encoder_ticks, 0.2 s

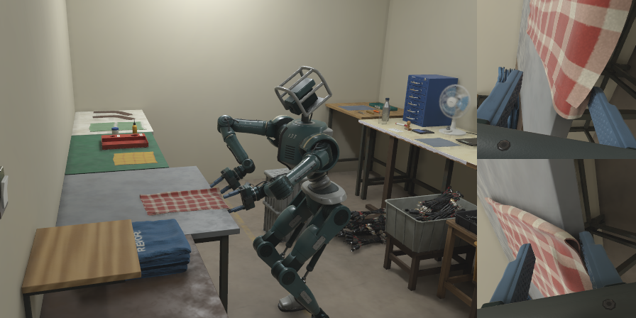R joints 98 22 -128 127 -161 85 36, 463 -85 814, 84 1 -54, -54 1 -84, 48. L joints 74 32 -120 127 -16 -98 23, 453 105 812, 97 -1 -26, -26 1 -97, 68. Torso joints 288. Base. Camera 1033 2000 1639, -30 -91 -29, -95 31 2
3159,2304,593,3490,218,3014,2455,48,2892,2414,686,3495,1861,934,2310,68,288,0,0,2048

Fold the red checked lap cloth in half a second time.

3161,2305,594,3492,220,3014,2453,46,2893,2415,688,3507,1862,924,2305,54,288,0,0,2048
